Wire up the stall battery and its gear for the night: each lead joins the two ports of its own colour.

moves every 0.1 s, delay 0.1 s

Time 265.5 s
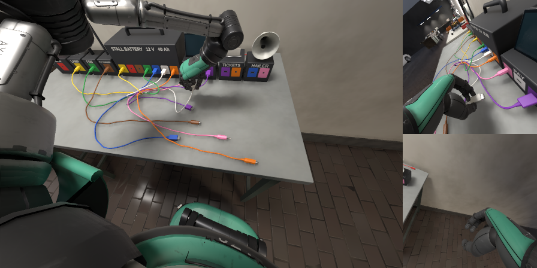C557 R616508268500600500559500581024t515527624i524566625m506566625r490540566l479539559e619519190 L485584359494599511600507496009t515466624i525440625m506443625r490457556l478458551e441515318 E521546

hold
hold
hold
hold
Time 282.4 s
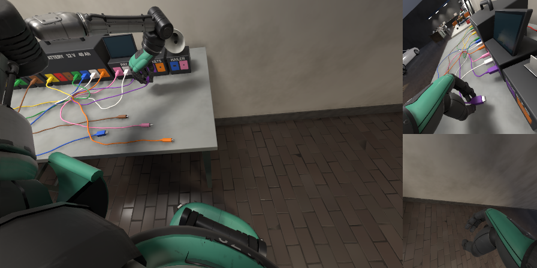C557 R616508268500600500559500581024t515527624i524566625m506566625r490540566l479539559e619519190 L435584378491599509596507526009t512468624i524443626m506445625r490457556l478458551e419518313 E521546

L498499524501494499500
L499499521500496500500
L499500517
L500499513501500500500
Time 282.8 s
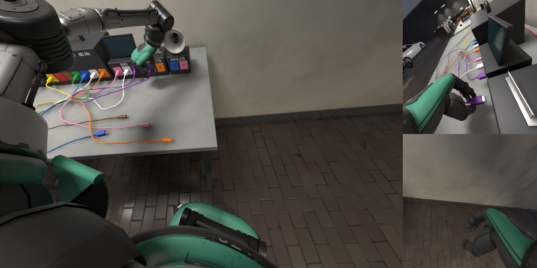C557 R616508268500600500559500581024t515527624i524566625m506566625r490540566l479539559e619519190 L435584387490599508594507533009t512468624i524443626m506445625r490457556l478458551e429521317 E521546

L500498509
L501498506
L500499504
L500499504
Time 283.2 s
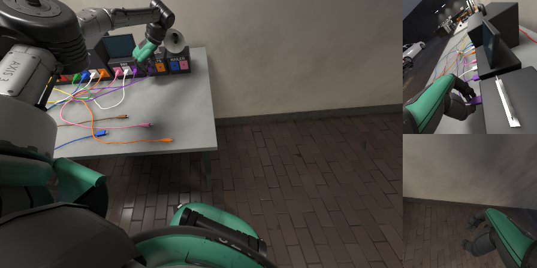C557 R616508268500600500559500581024t515527624i524566625m506566625r490540566l479539559e619519191 L435584391490599509594506533009t511468624i524443626m506445625r490457556l478458551e432522318 E521546

L501499504
hold
hold
hold
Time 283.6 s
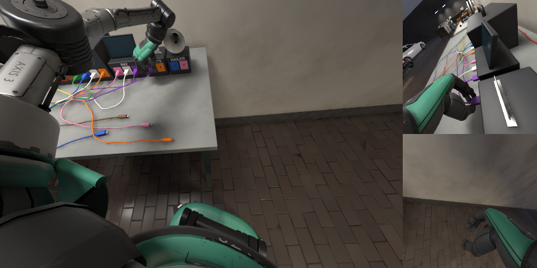C557 R616508268500600500559500581024t515527624i524566625m506566625r490540566l479539559e619519191 L435584392490599509594506533009t511468624i524443626m506445625r490457556l478458551e433522318 E521546

L501500505
L502500508
L502500510
L503500511
L503500512
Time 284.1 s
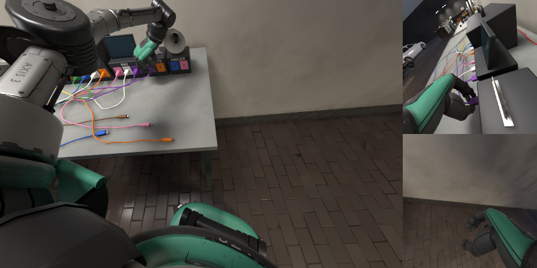C557 R616508268500600500559500581024t515527624i524566625m506566625r490540566l479539559e619519191 L435584393490599508594507533008t509467624i524443626m506444626r490457556l478458551e437524319 E521546

L503500512
L503500510
hold
hold
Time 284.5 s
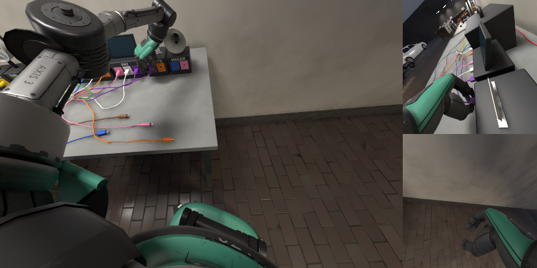C557 R616508268500600500559500581024t515527624i524566625m506566625r490540566l479539559e620519191 L435584395490599508594507534008t508465623i524442627m506443626r490457556l478458551e440526320 E521546

hold
L502499502t509477492i497516494m500514494r500501501l500500501
L500499496t508488496i499508496m500506496r500502504l500500503
L500499495t507500500i499498498m500497499r500502507l501502506
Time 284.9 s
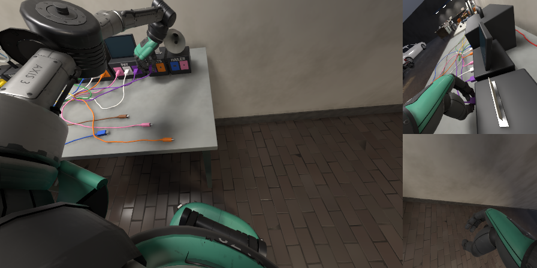C557 R616508268500600500559500581024t515527624i524566625m506566625r490540566l479539559e619519191 L435584393490599509594507533008t509466624i525442627m507443626r490458557l478458552e435524319 E521546

Lt506504501i500495499m499494500l501502507
L501493496t505505501i499495499m500494500l501502505
L500488493500500500500t504505500m500495499r500500502
L501482484500501500500t501502500m500498500r500500502l500500501
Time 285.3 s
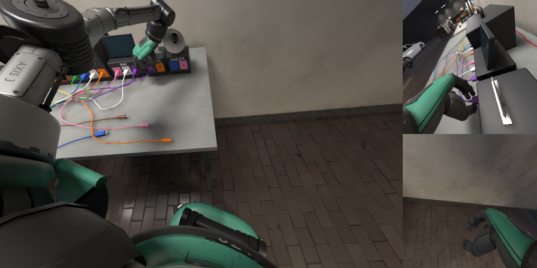C557 R616508268500600500559500581024t515527624i524566625m506566625r490540566l479539559e619519190 L435581392490599509594506533019t515470625i524436625m506436625r490459563l479461558e432522318 E521546

L505480474499505500500m500501500r500500502l500500501e469478488
L513480464499514500500t499499500i500501500m500501500r500500502
L522483458499523500500m500501500
L528489460499528500500r500501501
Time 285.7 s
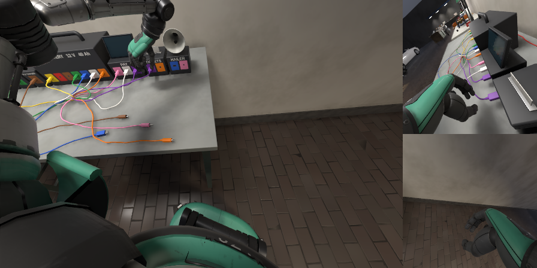C557 R616508268500600500559500581024t515527624i524566625m506566625r490540566l479539559e619519190 L440574378492599511599507515019t515470624i524436625m506436625r490459565l478461559e417513312 E521546

L529494465499530500500
L529498469499531500500e481492487
L529498471499531500500e483494488
L529498471498531500500e485498490
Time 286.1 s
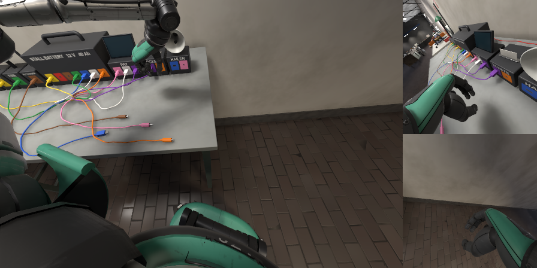C557 R616508268500600500559500581024t515527624i524566625m506566625r490540566l479539559e619519190 L452572365496599513596507471019t515470624i524437625m506436625r490460566l478461559e408510306 E521546

L529498471498531500500e487499491
L528498472499531500500e488499491
L528499472499530500500e488502492
L529499472499530500500e488500492
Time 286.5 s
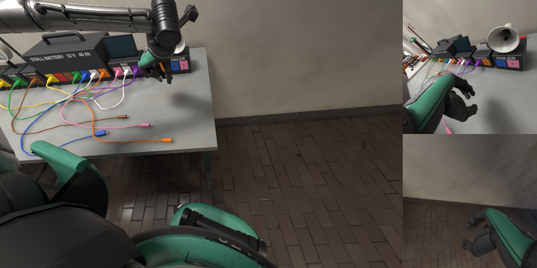C557 R616508268500600500559500581024t515527624i524566625m506566625r490540566l479539559e619519191 L464571353501599511574507433019t515470624i524437625m506436625r490460566l478461559e403510302 E521546

L529499472499531500500
L528498472499531500500
L528498472499530499500
L526498474499528499500
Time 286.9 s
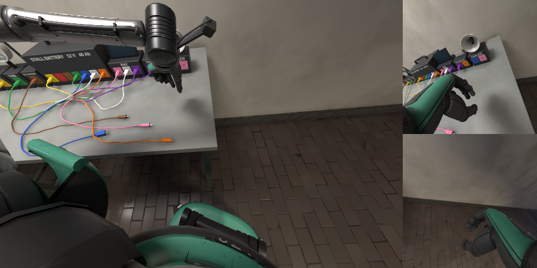C557 R616508268500600500559500581024t515527624i524566625m506566625r490540566l479539559e619519191 L476571341505599509538506408019t515470624i524437625m506436625r490460566l478461559e399511300 E521546

L523499478500524500500e494500496
L513499487500515500500e498499497
L505500495
hold
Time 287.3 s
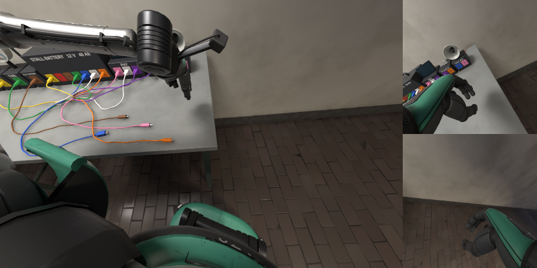C557 R616508268500600500559500581024t515527624i524566625m506566625r490540566l479539559e619519190 L482571335507599507515506401019t515470624i524437625m506436625r490460566l478461559e398511299 E521546

hold
hold
hold
B499502500
B497507500
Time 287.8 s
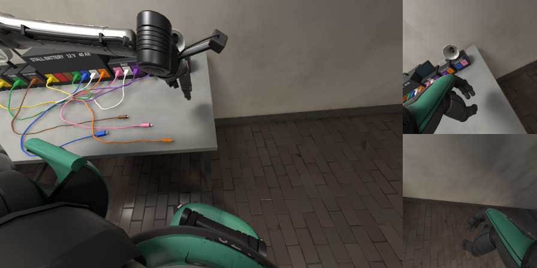C557 R616508268500600500559500581024t515527624i524566625m506566625r490540566l479539559e619519190 L482571335507599507516506401019t515470624i524437625m506436625r490460566l478461559e398511299 E521546

B494514500
B490522500
B487530500
B484537501
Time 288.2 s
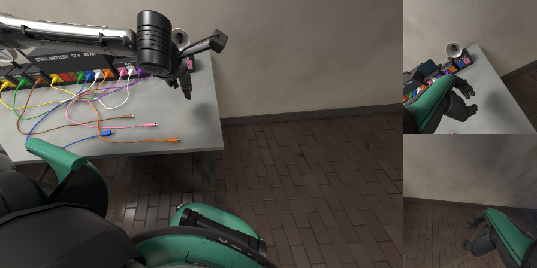C557 R616508268500600500559500581024t515527624i524566625m506566625r490540566l479539559e619519190 L482571335507600507516506401019t515470624i524437625m506436625r490460566l478461559e397511299 E521546

B482542501
B480546501
B479549500
B478551500
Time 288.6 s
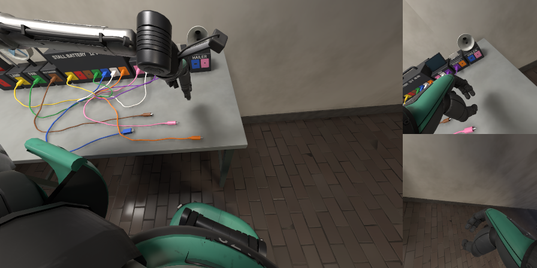C557 R616508268500600500559500581024t515527624i524566625m506566625r490540566l479539559e619519190 L482571335507600507516506401019t515470624i524437625m506436625r490460566l478461559e398511299 E521546

B478552500
B478551501
B479549501
B480546500
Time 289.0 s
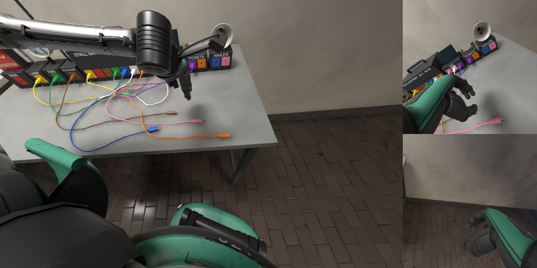C557 R616508268500600500559500581024t515527624i524566625m506566625r490540566l479539559e620519190 L482571335507599507516506401019t515470624i524437625m506436625r490460566l478461559e398511299 E521546

B482542500
B485536500
B487529501
B490522500
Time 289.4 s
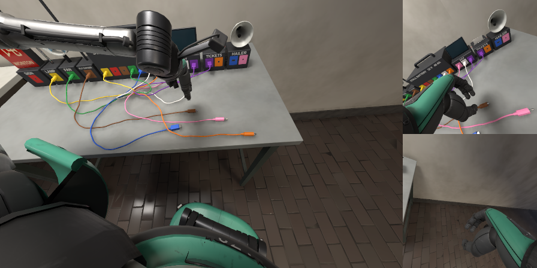C557 R616508268500600500559500581024t515527624i524566625m506566625r490540566l479539559e620519190 L483571335508599507516506401019t515470624i524437625m506436625r490460566l478461559e399511299 E521546

B493515500
B497508500
hold
hold
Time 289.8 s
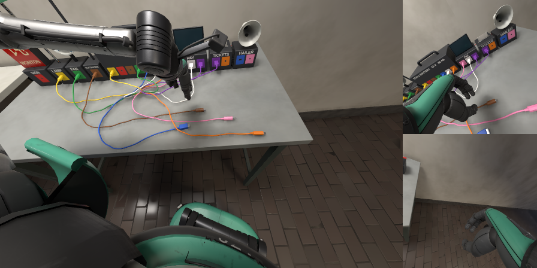C557 R616508268500600500559500581024t515527624i524566625m506566625r490540566l479539559e620519190 L482571335508599507516506401019t515470624i524437625m506436625r490460566l478461559e398511299 E521546

hold
hold
hold
hold
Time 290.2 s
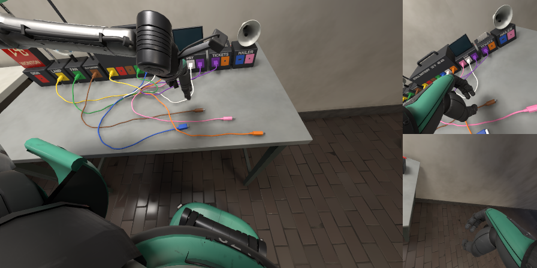C557 R616508268500600500559500581024t515527624i524566625m506566625r490540566l479539559e619519190 L482571335507599507516506401019t515470624i524437625m506436625r490460566l478461559e398511299 E521546

hold
hold
L503507505
L505515509
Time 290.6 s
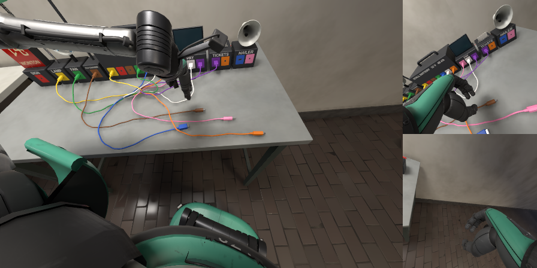C557 R616508268500600500559500581024t515527624i524566625m506566625r490540566l479539559e619519191 L483572336507599507516506401019t515470624i524437625m506436625r490460566l478461559e398511299 E521546

L505522508
L503525504500501500500
L502524503
L502519504
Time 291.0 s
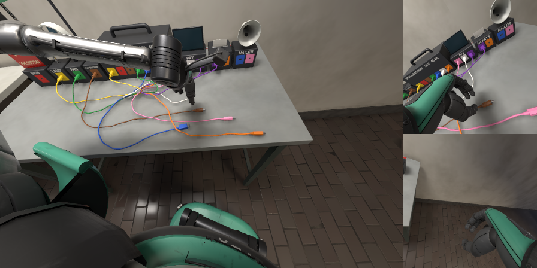C557 R616508268500600500559500581024t515527624i524566625m506566625r490540566l479539559e619519190 L484581338507600507515505401019t515470624i524437625m506436625r490460566l478461559e401514302 E521546

L502511503501500499500
hold
hold
hold
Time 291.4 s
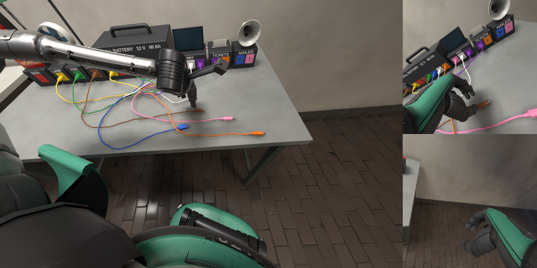C557 R616508268500600500559500581024t515527624i524566625m506566625r490540566l479539559e619519190 L485584339508599507515506401019t515470624i524437625m506436625r490460566l478461559e402515303 E521546

hold
L503513498499507500500
L506525497499513501500e495519500
L505526498499511501500
L502519499500505500500
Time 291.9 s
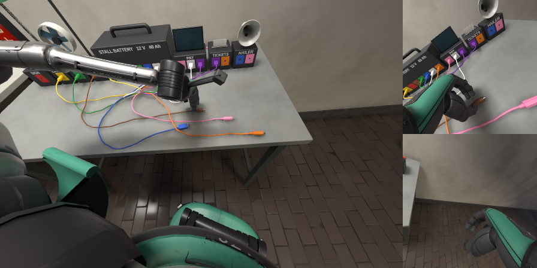C557 R616508268500600500559500581024t515527624i524566625m506566625r490540566l479539559e619519190 L487592338508600505503505400019t515470624i524437625m506436625r490460566l478461559e401520304 E521546

L501509500
hold
L500503500500500500500
hold
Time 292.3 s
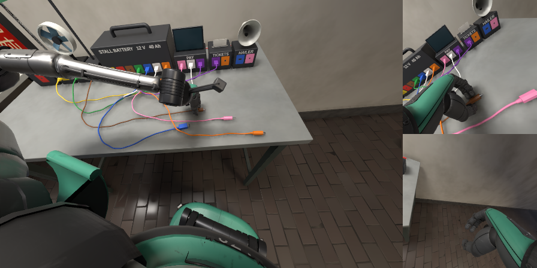C557 R616508268500600500559500581024t515527624i524566625m506566625r490540566l479539559e619519191 L487593338509599505501505400018t515469624i524437625m506436625r490460566l478461559e401521304 E521546

Lt500499500i500502500m500503500
Lt500496500i500504500m500505500
L499503500500500500500m500505500
Li500504500m500505500
L499503501t501495500i500504500m500505500
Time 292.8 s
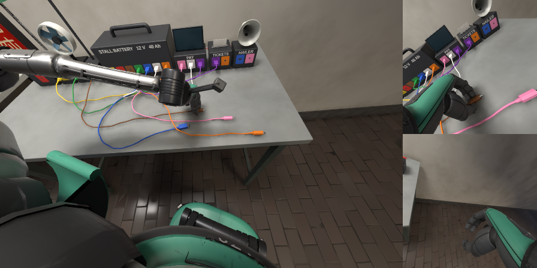C557 R616508268500600500559500581024t515527624i524566625m506566625r490540566l479539559e619519191 L487593338509599505501505400012t515468624i524440625m506441625r490460566l478461559e401521304 E521546

Li500504500m500505500
Lt501496499i499501500m500502499
Lt501489496i499503498m500504497r500500498l500500499
Lt502482493i498506497m499506496r500500497l501500497
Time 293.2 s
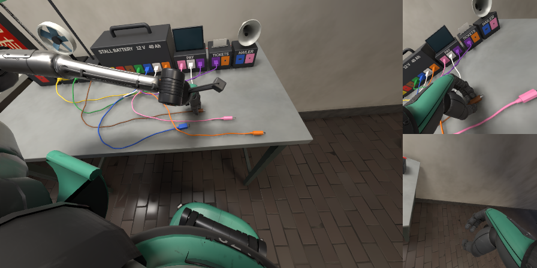C557 R616508268500600500559500581024t515527624i524566625m506566625r490540566l479539559e619519191 L487593338509599505501505400010t515468625i523442625m506443625r490460565l478461559e401521304 E521546

Lt502480493i499507497m499508496
Lt502482494r500500497
Li499508497r500500497l501500498
Ll500500498
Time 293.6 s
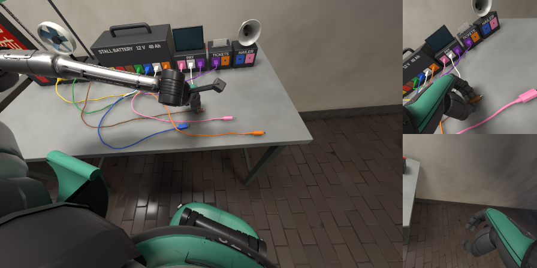C557 R616508268500600500559500581024t515527624i524566625m506566625r490540566l479539559e619519191 L487594338509599505501505400007t515465624i524442625m506444625r490460562l479461556e401521304 E521546

Lt501484494r500500497l500500498
Ll500500498
L499501501500499500500r500499497l500499498
L495492502500494500500
L490482503500487500500
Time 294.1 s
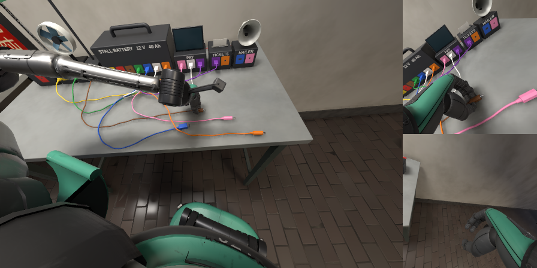C557 R616508268500600500559500581024t515527624i524566625m506566625r490540566l479539559e619519190 L486593338509599505504505400007t515465623i524442625m506444625r490459558l479460553e401521304 E521546

L483471505500479500500i498508497r500499499l500499498
L475466507500473500500
L464469512501469500500e493492493
L454477516500468500500r499499499l500499499e488497489
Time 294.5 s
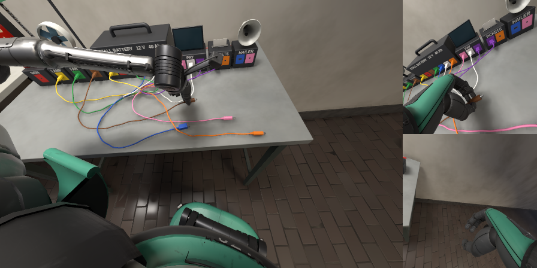C557 R616508268500600500559500581024t515527624i524566625m506566625r490540566l479539559e619519190 L476581342507599509538506408007t515465623i524442625m506444625r490459557l478459551e399518302 E521546

L445486519500468500500e482503486
L438494521500468500500e481509484
L436497522500469500500e482510484
L436497522500469500500e485509486
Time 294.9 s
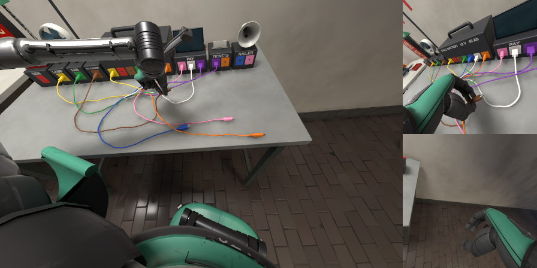C557 R616508268500600500559500581024t515527624i524566625m506566625r490540566l479539559e619519190 L452577351503599511575505434007t515465623i524442625m506444625r490458556l478458551e391521295 E521546

L437498522501469500500e489507488
L437498522501469500500e492505491
L437498523500468501500
L440500523500468501500
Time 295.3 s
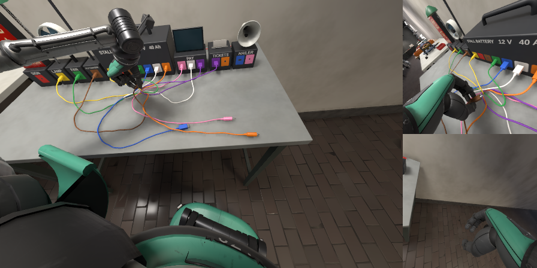C557 R616508268500600500559500581024t515527624i524566625m506566625r490540566l479539559e619519190 L426576360499599512596505473007t515465623i524442625m506444625r490458556l478458551e387524291 E521546

L452508522501468500500
L466515521501470500500
L483518520501477501500
L494517518501486501500e520496521
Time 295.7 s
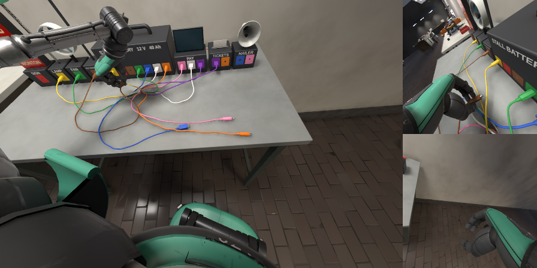C557 R616508268500600500559500581024t515527624i524566625m506566625r490540566l479539559e619519190 L411581369494599511599504514007t515465623i524442625m506444625r490458556l478458551e393523297 E521546

L500511511500493500500
L500503504500498500500
L500500500t500487496m500506497r500499499
Lt500490497i499506498m500504498
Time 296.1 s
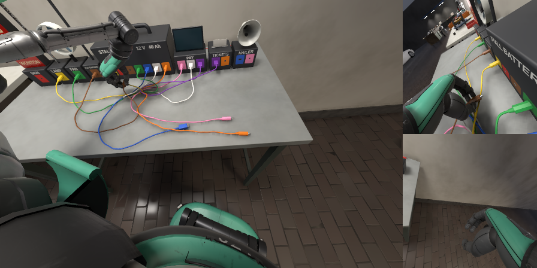C557 R616508268500600500559500581024t515527624i524566625m506566625r490540566l479539559e619519190 L410584371493599510598505520007t514465623i524442625m506444625r490458556l478458551e396522300 E521546

hold
hold
L499500510500501500500
L498500519501503500500
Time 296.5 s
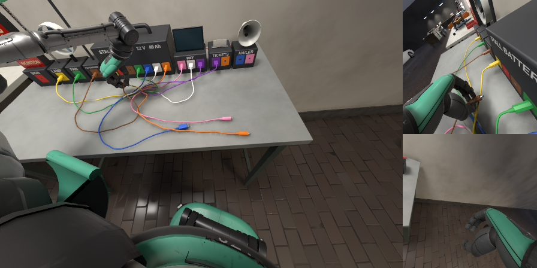C557 R616508268500600500559500581024t515527624i524566625m506566625r490540566l479539559e619519190 L410584373493599510598505519007t514465624i524442625m506444625r490457556l478458550e397522300 E521546

L499500524501504500500
L499500524500504500500t502488497m500506498
L499500524500503501500
L498500524501503501500
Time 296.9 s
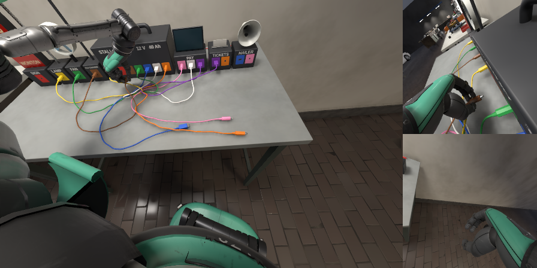C557 R616508268500600500559500581024t515527624i524566625m506566625r490540566l479539559e619519190 L410584383493599510599505514007t514465624i524442625m506444625r490457556l478458550e403522305 E521546

L499500521t502488496
L499500517
L499499512
L500499509
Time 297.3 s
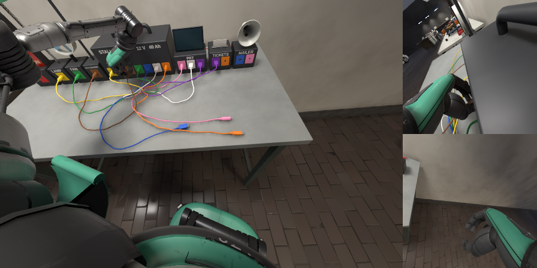C557 R616508268500600500559500581024t515527624i524566625m506566625r490540566l479539559e619519190 L409585390493599511599505513007t515465624i524442625m506444625r490457556l478458550e408523309 E521546

L501498506
L501498504
L500499504t502487496m500506497
L500500504t502485495i499507498m500507496
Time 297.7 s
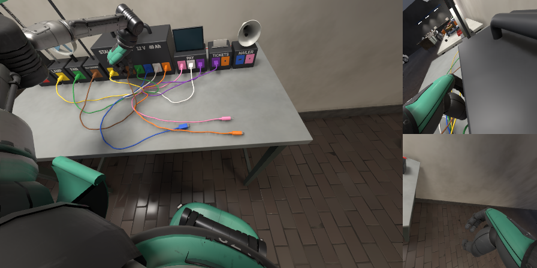C557 R616508268500600500559500581024t515527624i524566625m506566625r490540566l479539559e619519191 L409584392493599511599506513007t514465624i524442625m506444625r490457556l478458550e411523311 E521546

Lt503484494i498508497m500508496
Lt503483494
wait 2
L501499505t504478492i498511496m499511495
L502499507t504477491m499512494
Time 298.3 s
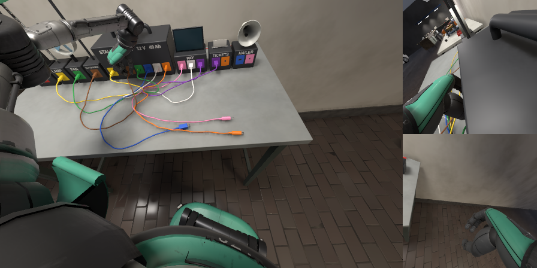C557 R616508268500600500559500581024t515527624i524566625m506566625r490540566l479539559e619519191 L409584393493599511599506513006t514465624i523442625m506444625r490457556l478458550e411523311 E521546

L502500508i498512496
L502500509
L502500509
L503500509
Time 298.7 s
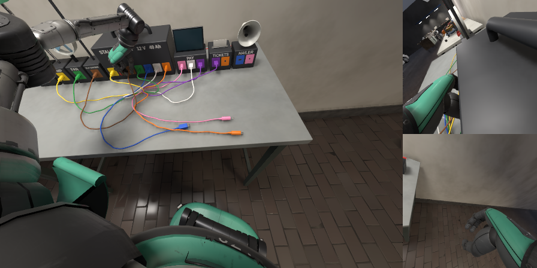C557 R616508268500600500559500581024t515527624i524566625m506566625r490540566l479539559e619519191 L410584394493599510599506513006t513464624i523442625m505443625r490457556l478458550e414524312 E521546

hold
hold
hold
L501500502t502488496i499506498m500506497e497494498
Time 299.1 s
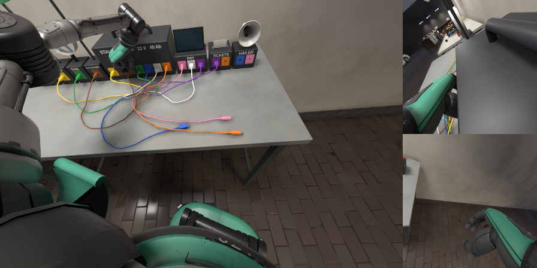C556 R616508268500600500559500581024t515527624i524566625m506566625r490540566l479539559e619519191 L410584395493599510599506514006t513463624i523442625m505443625r490457556l478458550e414524313 E521546

L500500497t500501500i500501500m500501500
L500500496i500499500m500499500
L500499497t500502500i500499500m500499500
L501495497t500502500i500498500m500498500
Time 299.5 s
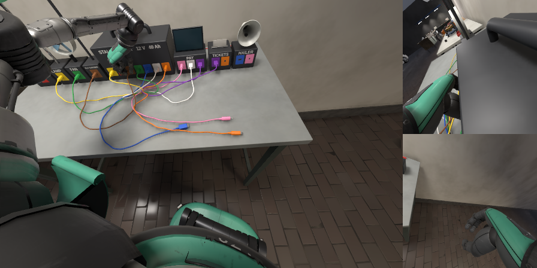C557 R616508268500600500559500581024t515527624i524566625m506566625r490540566l479539559e619519190 L409584393493599511599506513009t513465624i523440626m505442626r490457556l478458550e412522311 E521546

L501489494t500503500i500498500m500497500
L503481484500501500500t500503500i499497500m500496500
L508477473500504500500t501503500i500497499r500502504l500502504
L523479464500510500500m501498500r500501503l500501503
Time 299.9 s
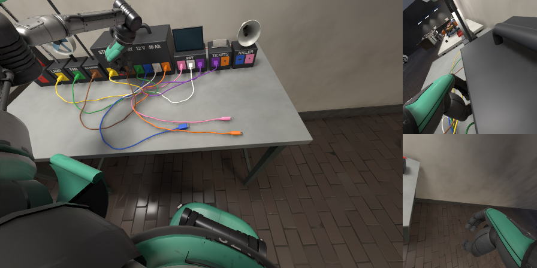C557 R616508268500600500559500581024t515527624i524566625m506566625r490540566l479539559e619519190 L410578389493599512599506512015t513468624i523438626m505438626r490457556l478458550e405519306 E521546

L540485459499517500500i501499500r500502507l501502506
L553492460499521500500t501501501r500501504l501501502e483496487
L558498463499523500500l501502504e492497493
L560501465499524500500r500500502l501501503e499497497
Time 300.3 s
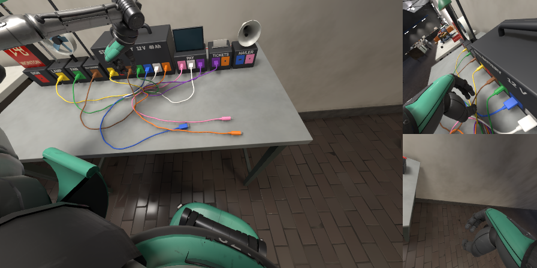C557 R616508268500600500559500581024t515527624i524566625m506566625r490540566l479539559e619519190 L428574373496599513599506487018t514470624i523436626m506437626r490460562l478460556e398518301 E521546

L559503465498525501500r500500502e504496501
L559502465499525501500r500500502e508493505
L560502465499525500500r500500502l500500501e511494508
L560501465499525500500r500500502e516494511
